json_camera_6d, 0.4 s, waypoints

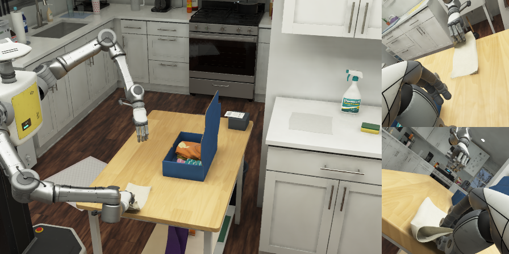R -293 361 1981, 10 55 83, 17 -83 53, 1, tips 18 45 133, 25 60 135, 7 64 135, -11 69 131. L -267 51 2283, 0 90 45, -31 -42 85, 43, tips 14 -21 134, 25 -80 135, 6 -80 135, -11 -81 131. Base. Camera 1245, 0 -89 -45
{"right": {"position": [-0.293, 0.361, 1.981], "rotation": [-0.980, -0.091, 0.177, 0.172, -0.832, 0.527], "gripper": 0.001, "thumb": [0.018, 0.045, 0.133], "index": [0.025, 0.060, 0.135], "middle": [0.007, 0.064, 0.135], "ring": [-0.011, 0.069, 0.131]}, "left": {"position": [-0.267, 0.051, 2.283], "rotation": [-0.950, 0.139, -0.279, -0.311, -0.424, 0.851], "gripper": 0.043, "thumb": [0.014, -0.021, 0.134], "index": [0.025, -0.080, 0.135], "middle": [0.006, -0.080, 0.135], "ring": [-0.011, -0.081, 0.131]}, "base": [0.000, 0.000, 0.000]}

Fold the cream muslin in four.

{"right": {"position": [-0.289, 0.320, 1.987], "rotation": [-0.983, -0.085, 0.165, 0.176, -0.710, 0.682], "gripper": 0.000, "thumb": [0.018, 0.050, 0.131], "index": [0.024, 0.055, 0.133], "middle": [0.007, 0.063, 0.135], "ring": [-0.011, 0.070, 0.131]}, "left": {"position": [-0.267, 0.051, 2.283], "rotation": [-0.950, 0.139, -0.279, -0.311, -0.423, 0.851], "gripper": 0.043, "thumb": [0.013, -0.020, 0.134], "index": [0.025, -0.080, 0.135], "middle": [0.006, -0.081, 0.135], "ring": [-0.011, -0.081, 0.131]}, "base": [0.000, 0.000, 0.000]}
